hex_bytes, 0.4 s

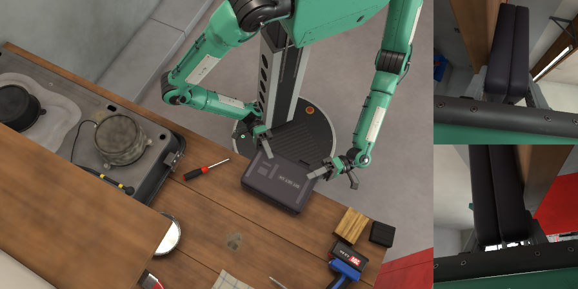R 114 1292 523, 31 1 -95, 0 100 1, 52. L 254 1294 439, -92 0 -39, -1 -100 1, 53. Camera 1321, -6 91 41, 100 7 0

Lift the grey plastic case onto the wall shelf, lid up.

7FB7B88048008008009DA80F84D7FE8008008009C9
